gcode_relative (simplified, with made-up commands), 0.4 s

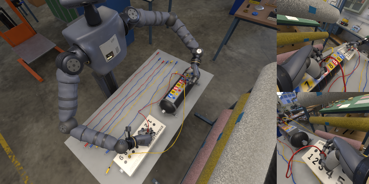R 498 -162 99, -28 71 -65, 93 37 0, 1, tips 18 35 106, 20 57 108, 7 45 62, -10 43 56, -22 42 50. L 515 235 181, -31 -76 -57, -93 38 0, 1, tips 18 -35 107, 19 -57 108, 7 -45 62, -11 -43 56, -22 -42 51. Base. Camera 661 -359 978, -38 37 -85, 78 63 -8

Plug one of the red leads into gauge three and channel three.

T1 G91 G1 X0.6 Y-1.1 Z-9.8 A-0.4 B-0.4 C0.0 S0.0
T2 G91 G1 X0.0 Y0.0 Z0.0 A0.0 B0.0 C0.0 S0.3
